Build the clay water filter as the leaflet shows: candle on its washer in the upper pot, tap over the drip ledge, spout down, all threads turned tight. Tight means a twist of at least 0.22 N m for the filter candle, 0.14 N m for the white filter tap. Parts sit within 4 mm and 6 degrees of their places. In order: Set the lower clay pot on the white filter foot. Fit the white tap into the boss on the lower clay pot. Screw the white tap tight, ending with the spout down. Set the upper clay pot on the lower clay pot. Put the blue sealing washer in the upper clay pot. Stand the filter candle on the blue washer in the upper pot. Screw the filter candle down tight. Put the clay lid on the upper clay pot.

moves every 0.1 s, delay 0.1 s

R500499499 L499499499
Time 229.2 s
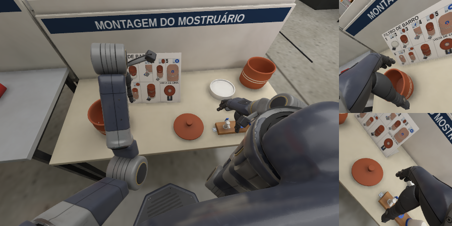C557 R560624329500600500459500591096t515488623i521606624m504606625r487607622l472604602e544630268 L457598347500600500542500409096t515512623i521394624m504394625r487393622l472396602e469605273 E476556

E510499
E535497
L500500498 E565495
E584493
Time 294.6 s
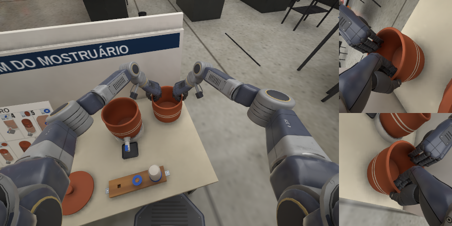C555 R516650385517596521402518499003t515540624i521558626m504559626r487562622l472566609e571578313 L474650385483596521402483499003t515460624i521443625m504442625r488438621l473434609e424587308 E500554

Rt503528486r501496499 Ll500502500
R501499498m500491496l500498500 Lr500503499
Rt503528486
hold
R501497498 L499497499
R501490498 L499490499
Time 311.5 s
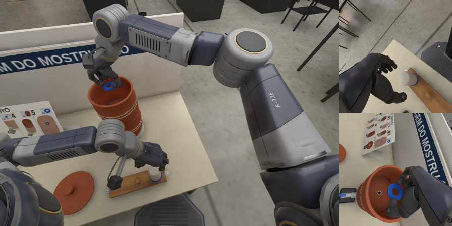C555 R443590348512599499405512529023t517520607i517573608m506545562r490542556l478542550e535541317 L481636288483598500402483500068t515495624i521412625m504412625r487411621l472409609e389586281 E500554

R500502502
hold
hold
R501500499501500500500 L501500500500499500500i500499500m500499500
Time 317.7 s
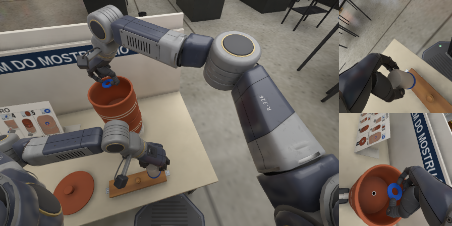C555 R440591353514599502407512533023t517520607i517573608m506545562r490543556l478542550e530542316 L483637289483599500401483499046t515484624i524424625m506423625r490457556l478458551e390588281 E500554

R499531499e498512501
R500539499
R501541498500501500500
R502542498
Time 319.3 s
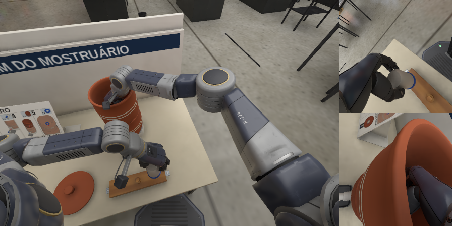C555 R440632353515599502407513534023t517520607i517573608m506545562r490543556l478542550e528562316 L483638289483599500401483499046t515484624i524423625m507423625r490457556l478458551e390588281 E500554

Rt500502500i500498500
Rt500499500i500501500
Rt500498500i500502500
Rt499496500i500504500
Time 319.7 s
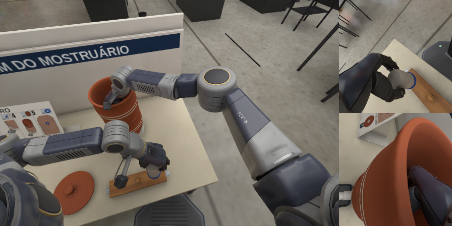C555 R440632352515599502407513534024t517520607i517573608m506545562r490543556l478542550e529562316 L483638289483599500401483499046t516484624i524423625m507424625r490457556l478458551e390588281 E500554

Ri500504500
Ri500504500m500500501
Rt500499500
R500498498
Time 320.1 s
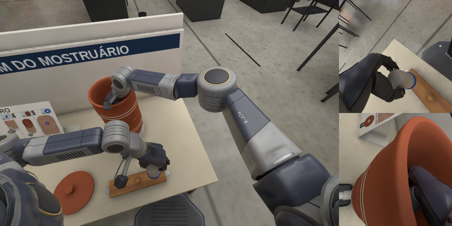C555 R440632352515599502407514534029t516516607i517577607m506545563r490543556l478542550e529562316 L483638289483599500401483499046t516484624i524423625m507424625r490457556l478458551e390588281 E500554

R501491499i499502501
R501482499i500500501m500499502r500499502l500499501
R501470499m500499505r500500504l501498505
R501460498i500499500m500498507r500499504l500498504e502480502
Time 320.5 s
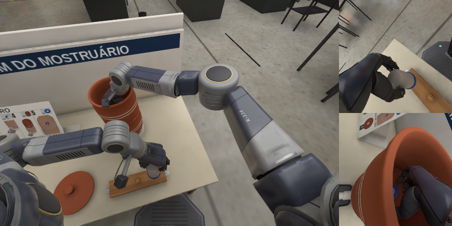C555 R440627352515599502407514534030t517516607i516578608m506544564r490542557l478541551e529561316 L483638289483599500401483499046t516484624i524423625m507424625r490457556l478458551e390588281 E500554

R501453499t499500500m500499507r500498507l501498506e502474500
R501450499m500500506
R501450499l501500504
R501454499r500500502l500500502
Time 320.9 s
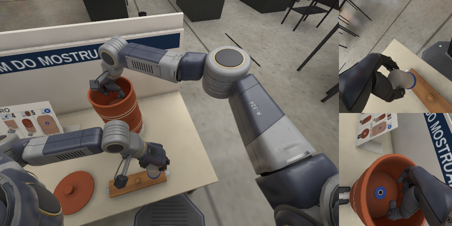C555 R440606352515599502407513534029t516516607i516578608m506543573r490540564l479539557e530550317 L483637289483599500401483499046t516484624i524423625m507424625r490457556l478458551e390588281 E500554

R501464498l500500502
R501475498m500500501r500500501e497487497
R501487499 Lt501478496
hold
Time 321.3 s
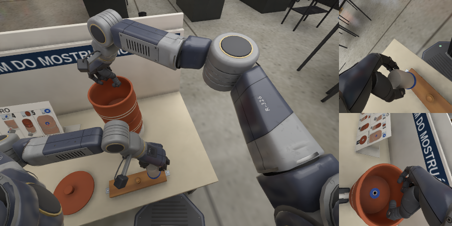C555 R440592352515599502407513534029t516516607i516578608m506543574r490540566l479539560e530543316 L483638289483599500401483500046t516484624i524423625m507424625r490457556l478458551e390588281 E500554

hold
R514498496500501501500 L497495502500496501500
R530496494500502502500 L493489505500492501500
R548494492500504503500e555490507 L489483509500487500500
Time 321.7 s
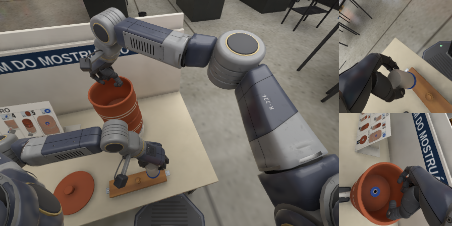C555 R444592351514599502407513535029t516516607i516578608m506543574r490540566l479539560e533542316 L482636290482598499402482495046t515484624i524423625m507423625r490457556l478458551e390588281 E500554

R560495488500506503500e567488502 L485479512500483500500
R566496486500506504500e571490496 L482477513501481501500
R568496486499506504500e572492488 L481476513500480501500
R568498487499507503500e569496481 L481476514500480501500
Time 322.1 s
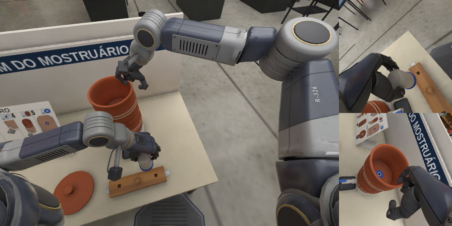C555 R469590347509600501410507543029t516516607i516578608m506543574r490540566l479539560e561537317 L474627295483598495406482470046t515484624i524423625m507423625r490457556l478458551e384585275 E500554

R568500487499507503500e566501475 L481476514500481501500
R568502487500506503500e565504468 L481476514501481500500
R568505487500506503500e563508461 L482476513501481500500
R567508487500506503500e559524458 L482476513500482500500
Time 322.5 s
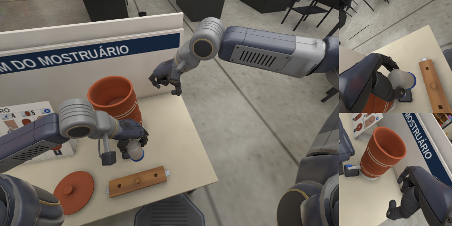C555 R499591342504600501414503552029t516516607i516578608m506543574r490540566l479539560e591536306 L465617302486598491419483443046t515484624i524424625m507423625r490457556l478458551e380580269 E500554

R567510487500506503500e554534453 L481476513500483501500
R566515488500506503500e546531447 L481477514500483501500
R564519488500505503500e538526442 L482478513500483500500
R562523488500505502500 L482478512500485500500
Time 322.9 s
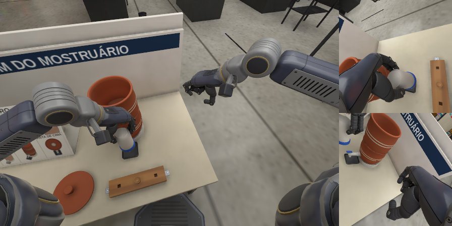C555 R528596337498600501420498559029t516516607i516578608m506543574r490540566l479539560e615547284 L457606308488598487437483424046t515484624i524423625m507423625r490457556l478458551e377575267 E500554

R561528488500505502500 L482478512500486500500
R558533488500504502500e513532444 L483480511500487500500e496485498
R555537489500504501500e506528449 L484481511500488500500e496485498
R550541490500504501500e500529456 L485482510500490500500e496488498
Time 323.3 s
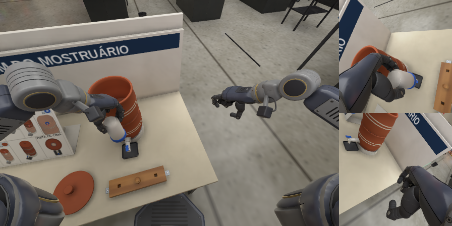C555 R554610332495600502424495565029t516516607i516578608m506543574r490540566l479539560e625561257 L449597313492598485455483412046t515484624i524423625m507423625r490457556l478458551e375569265 E500554

R544542491500503501500e496529464 L487484509500492500500
R534535493500502500500e495522475 L490488507500494500500
R523525495e496514485 L493492504500496500500
R511513497e498507493 L496496501
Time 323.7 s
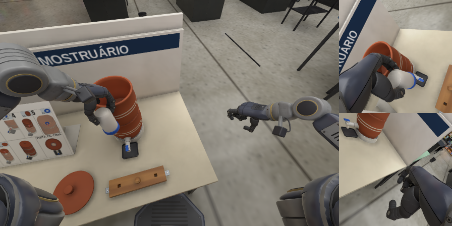C555 R571626329493600502427493568029t516516607i516578608m506543574r490540566l479539560e624574241 L444591317494599484465483408046t515484624i524423625m507423625r490457556l478458551e374564265 E500554

Re500501499
R500499499500501500500
hold
L500499499
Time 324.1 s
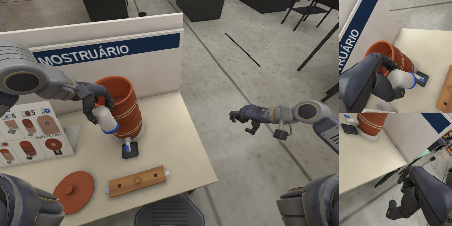C555 R573629328493600502427493569029t516516607i516578608m506543574r490540566l479539560e623576239 L444591318494598484466483408046t515484624i524423625m507423625r490457556l478458551e374564264 E500554

hold
R499500500 L499499499
hold
R499499499 L499499499
hold
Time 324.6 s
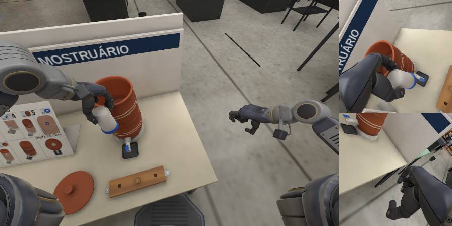C555 R573629329493600502427493569029t516516607i516578608m506543574r490540566l479539560e623576239 L443591318494598484466483408046t515484624i524423625m507423625r490457556l478458551e374564264 E500554

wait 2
R500498499 L500497499
R500494499e500493501 L500493499e500493501
R500487499e500486501 L500487499e500486500
R500481499e500481501 L500481498e500481500
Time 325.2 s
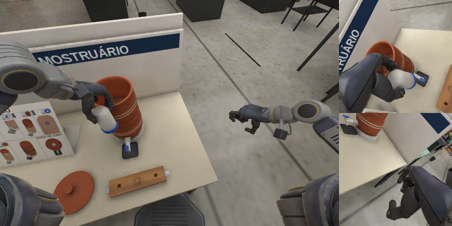C555 R573628329493600502428493569029t516516607i516578608m506543574r490540566l479539560e624575239 L443590318494598484466483408046t515484624i524423625m507423625r490457556l478458551e374564264 E500554

R500476499e500479501 L499476498e500478501
R499472499e501476501 L499471499e500475503
R499475499e501478501 L500474499e500477502
R500481499e500481501 L500480499e500480501
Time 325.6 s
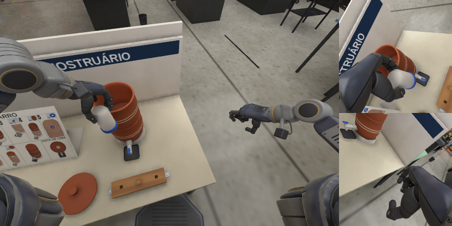C555 R573627329493600502428493569029t516516607i516578608m506543574r490540566l479539560e624575239 L443589318494599484466483408046t515484624i524423625m507423625r490457556l478458551e374563265 E500554

R500482499e500482501 L500482499e500481501
R500481499e500482501 L500482499e500482501
R500482499e500482501 L500482499e500483501
R500482499e500482501 L500481498e500482501
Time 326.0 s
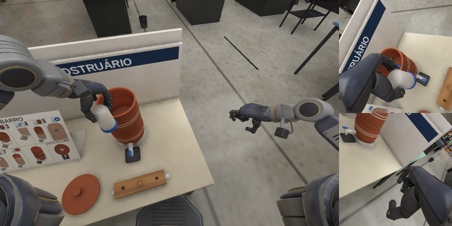C555 R573626329493600502427493569029t516516607i516578608m506543574r490540566l479539560e624574239 L443589318494598484466483408046t515484624i524423625m507423625r490457556l478458551e374562265 E500554

R500482499e500483500 L500482498e500482500
R500481498e500482500 L500481499e500481501
R500482498e500482500 L500481499e500482501
R500481499e500482501 L499481499e500482501
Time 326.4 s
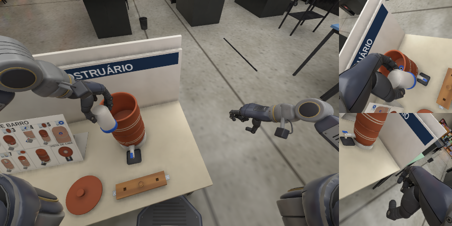C555 R573627329493600502427493569029t516516607i516578608m506543574r490540566l479539560e624574239 L443589318494598484466483408046t515484624i524423625m507423625r490457556l478458551e374562265 E500554

R500482499e500483501 L499482499e500483500
R499484499e500484501 L500483499e500483500
R499488499e499485501 L500487499e500486499
R500494499e499491501 L500494498t501479496m500512497e500492499
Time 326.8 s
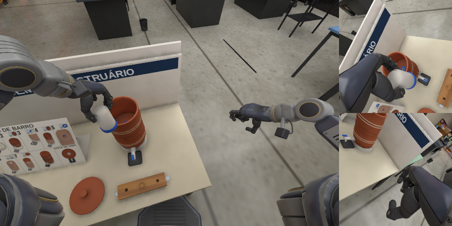C555 R573627329493600502427493569029t516516607i516578608m506543574r490540566l479539560e624575239 L443589318494599484466483408046t515484624i524423625m507423625r490457556l478458551e374562265 E500554

L500498498
hold
hold
hold
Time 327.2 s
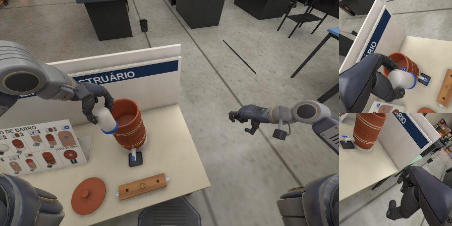C555 R573629329493600502428493569029t516516607i516578608m506543574r490540566l479539560e623576239 L443591318494598484466483408046t515485624i524424625m507424625r490457556l478458551e374564264 E500554

L498503510501499500500
L497509523
L496515537
L494519548501500501500e509507522
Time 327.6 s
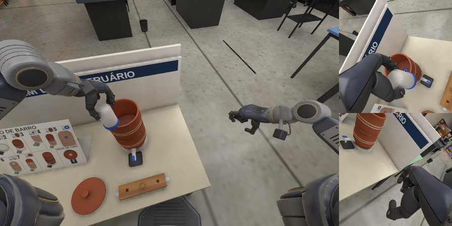C555 R573628329493600502427493569029t516516607i516578608m506543574r490540566l479539560e623575239 L443594325494599484467483407046t515485624i524424625m507424625r490457556l478458551e375565267 E500554

L493521553e510505524
L493521550e511506523
L495516539502500500500e510505519
L497509526e507505512
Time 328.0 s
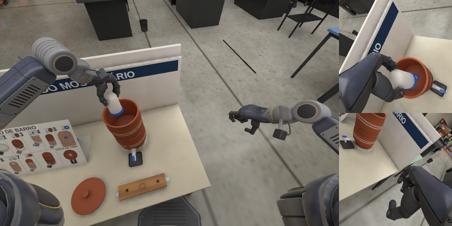C555 R573629328493600502427493569029t516516607i516578608m506543574r490540566l479539560e623576239 L440603347493599484467483407046t515485624i524424625m507424625r490457556l478458551e379568276 E500554

L498504511e504504506
L499500502
hold
hold
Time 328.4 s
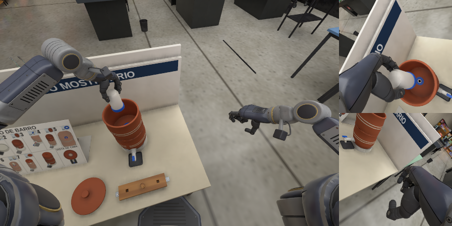C555 R573629328493600502427493569029t516516607i516578608m506543574r490540566l479539560e623575239 L439606352493599486467484407046t515485624i524424625m507424625r490457556l478458551e381570279 E500554

L500498499
hold
hold
L500497498
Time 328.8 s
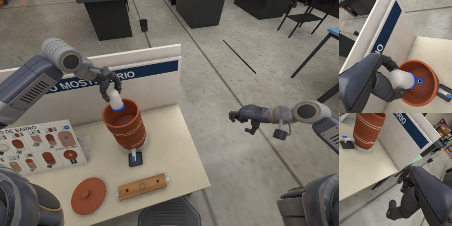C555 R573629328493600502427493569029t516516607i516578608m506543574r490540566l479539560e623575239 L439605352493599486467485407046t515485624i524424625m507424625r490457556l478458551e381569279 E500554

hold
hold
hold
L500509500500497501500
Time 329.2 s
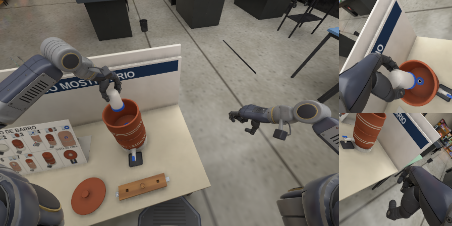C555 R573629329493600502427493569029t516516607i516578608m506543574r490540566l479539560e623575239 L439605352493599486467485407046t515485624i524424625m507424625r490457556l478458551e381569280 E500554

L500519500500493501500
L500526499500486500500
L498531499500478500500
L498534499500469500500e507514505
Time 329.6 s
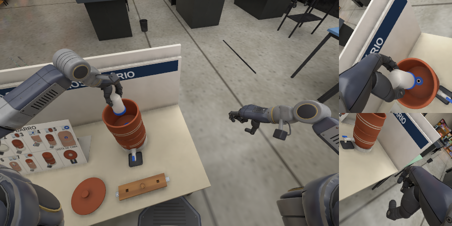C555 R573629329493600502427493569029t516516607i516578608m506543574r490540566l479539560e623575239 L439614353495599485483484403046t515485624i524424625m507424625r490457556l478458551e382573279 E500554

L499534498501463500500e510516508
L499533498501461500500e515519512
L499532499500461500500e518520514
L499527499500467501500e518519513
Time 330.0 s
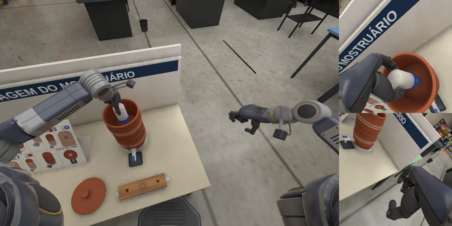C555 R573629329493600502427493569029t516516607i516578608m506543574r490540566l479539560e623575239 L439630352504599485536484408046t515485624i524424625m507424625r490457556l478458551e386581282 E500554

L499522499500474501500e515515510
L499517498500482500500e511511506
L499514498501489500500e507508503
L499513498500495500500
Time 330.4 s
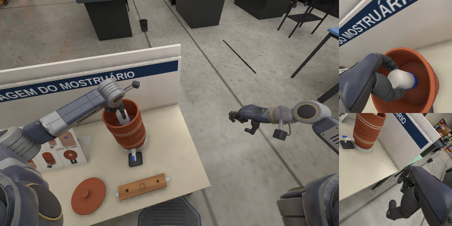C555 R573629328493600502427493569029t516516607i516578608m506543574r490540566l479539560e623576238 L438640352509599487566485427046t515485624i524424625m507424625r490457556l478458551e393588286 E500554

L500511499500499500500
L500507500
L499504499
L499502499
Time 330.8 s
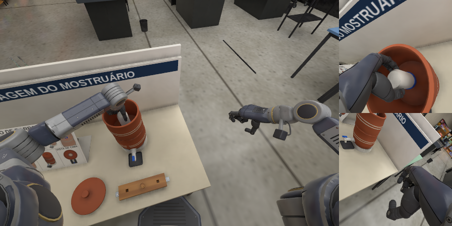C555 R573629328493600502427493569029t516516607i516578608m506543574r490540566l479539560e623575239 L439644352509599487568485428046t515485624i524424625m507424625r490457556l478458551e394590286 E500554

L499502498
L499502499
L500503499
L500503499t502478496m499512496
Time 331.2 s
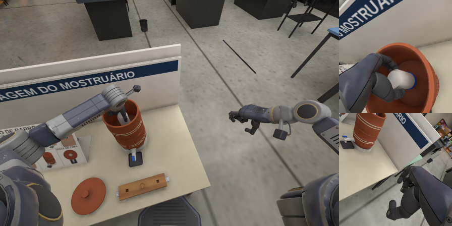C555 R573629329493600502427493569029t516516607i516578608m506543574r490540566l479539560e623575239 L438646352509599487568485428046t515485624i524424625m507424625r490457556l478458551e394591285 E500554

L499503499
hold
L499501499
hold
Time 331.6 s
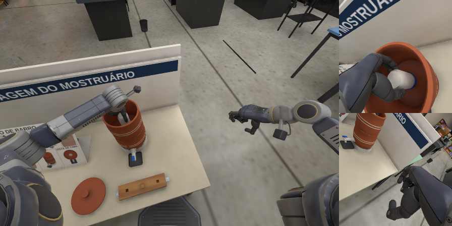C555 R573629329493600502427493569029t516516607i516578608m506543574r490540566l479539560e623575239 L438647353509599487568485428046t515485624i524424625m506425625r490457556l478458551e394592285 E500554

hold
L499501499500516500500t503470493i498515497m500514495e491494494
L500502500500534500500t504468492i498516496m500515495
L500502500500546500500e479485482
L501503499500552500500t503467492i498516497
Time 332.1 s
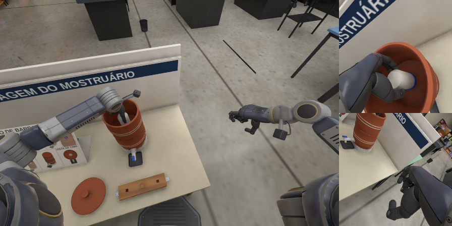C555 R573629329493600502427493569029t516516607i516578608m506543574r490540566l479539560e623576239 L439647353504599485541484410045t516485624i524425625m506425625r490457556l478458551e390589283 E500554

L501503499500551500500e482478488
L501503498500548500500e486473496
L501503498500545500500
L500503498500543499500
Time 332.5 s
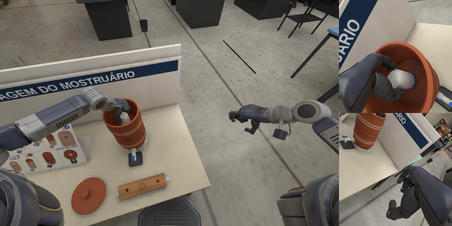C555 R573628329493600502427493569029t516516607i516578608m506543574r490540566l479539560e623576239 L439647353492599486468484406045t517485624i524424625m506425625r490457556l478458551e383579278 E500554

L500503498500542499500t501468492
L500503497500543500500
L499503497500544500500
L499503497500545500500e512506516
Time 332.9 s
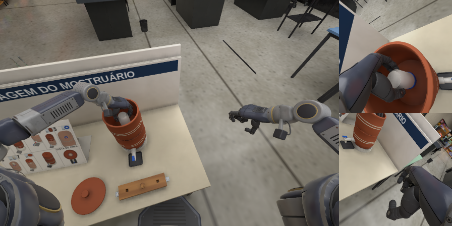C555 R573628329493600502427493569029t516516607i516578608m506543574r490540566l479539560e623575239 L439647353485599493419484444045t516485624i524424625m506425625r490457556l478458551e383577280 E500554

L499503497499550500500
L498504497499555500500e521501529
L498503497500557500500e524497532
L498503497500557500500
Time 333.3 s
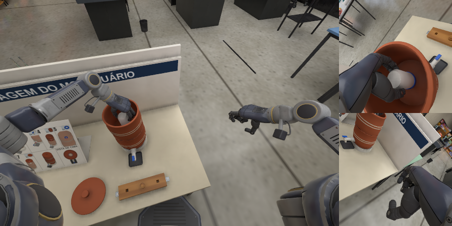C555 R573629329493600502428493569029t516516607i516578608m506543574r490540566l479539560e623575239 L439647353484599505403484517045t516485624i524424625m506425625r490457556l478458551e389578289 E500554

L497503497499556500500t500468492e529492532
L497503498499557500500e530488530
L497503498500557500500e527486525
L497503499500554500500
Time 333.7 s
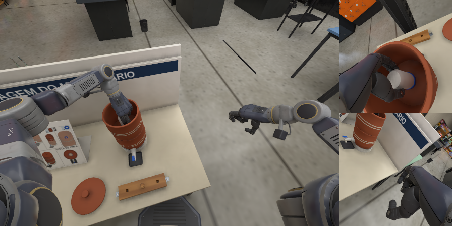C555 R573629329493600502427493569029t516516607i516578608m506543574r490540566l479539560e623576239 L439647352493599514449484585045t515485624i524424625m506425625r490457556l478458551e401574302 E500554

L497503499500548501500e520492516
L497503499500538501500
L498503499499521500500
hold
